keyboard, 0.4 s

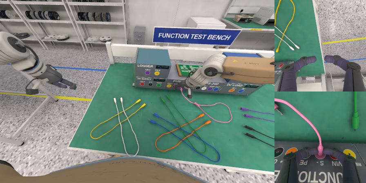R 307 487 437, 7 88 47, -99 1 13, 7, tips 0 -11 129, 0 12 130. L -334 338 308, 6 96 29, -98 0 20, 19, tips 0 18 130, 0 -17 130. Base. Camera 1382, 0 76 65, 100 0 0

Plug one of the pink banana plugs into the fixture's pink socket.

R> a1 f1 s4 x7 L> f1 w2 x1
